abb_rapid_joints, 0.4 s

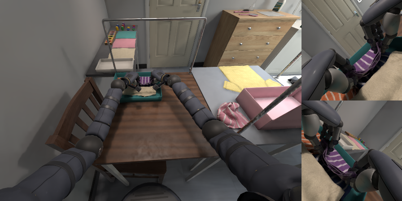R joints 47 10 -33 58 44 -30 -15, 772 -62 830, 44 24 -86, 75 42 50, 0, tips 14 39 125, 21 52 126, 3 51 126, -13 47 122, -27 49 109. L joints 42 -1 -17 61 23 -35 -14, 767 40 829, 46 -20 -86, -79 35 -50, 0, tips 16 -41 123, 22 -54 126, 4 -54 125, -13 -49 122, -27 -51 109. Torso joints 637. Base. Head -4 48. Camera 129 -6 1347, 67 -5 -74, -7 -100 0
T_ROB_R: MoveAbsJ [47.3,9.6,-32.7,57.8,43.7,-30.5,-15.3], vmax, fine, tool0;
T_ROB_R: g_MoveTo 0.0;
T_ROB_R: Set_thumb [14.5,38.6,125.1];
T_ROB_R: Set_index [21.3,51.8,126.1];
T_ROB_R: Set_middle [3.3,51.2,125.9];
T_ROB_R: Set_ring [-12.7,46.9,121.8];
T_ROB_R: Set_little [-27.3,49.4,109.4];
T_ROB_L: MoveAbsJ [41.7,-1.4,-17.1,60.9,23.3,-35.1,-13.7], vmax, fine, tool0;
T_ROB_L: g_MoveTo 0.0;
T_ROB_L: Set_thumb [15.8,-40.5,123.3];
T_ROB_L: Set_index [21.8,-54.3,125.7];
T_ROB_L: Set_middle [3.7,-54.1,124.6];
T_ROB_L: Set_ring [-12.7,-48.6,121.9];
T_ROB_L: Set_little [-27.3,-50.6,109.5];
Set_torso [637.0];
Set_base [0.0,0.0,0.0];
Set_head [-4.1,48.0];

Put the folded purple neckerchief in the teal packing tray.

T_ROB_R: MoveAbsJ [47.3,9.5,-32.6,58.2,43.2,-30.8,-14.9], vmax, fine, tool0;
T_ROB_R: g_MoveTo 9.0;
T_ROB_R: Set_thumb [15.1,37.5,124.1];
T_ROB_R: Set_index [21.3,58.3,124.9];
T_ROB_R: Set_middle [4.1,57.4,125.4];
T_ROB_R: Set_ring [-12.7,56.0,121.7];
T_ROB_R: Set_little [-27.3,58.1,109.3];
T_ROB_L: MoveAbsJ [42.5,0.6,-20.9,61.1,23.9,-34.4,-9.8], vmax, fine, tool0;
T_ROB_L: g_MoveTo 14.9;
T_ROB_L: Set_thumb [14.7,-31.6,124.3];
T_ROB_L: Set_index [20.6,-61.7,125.6];
T_ROB_L: Set_middle [4.2,-61.5,125.7];
T_ROB_L: Set_ring [-12.7,-60.7,121.8];
T_ROB_L: Set_little [-27.8,-60.8,109.4];
Set_torso [638.4];
Set_base [-0.2,0.0,0.0];
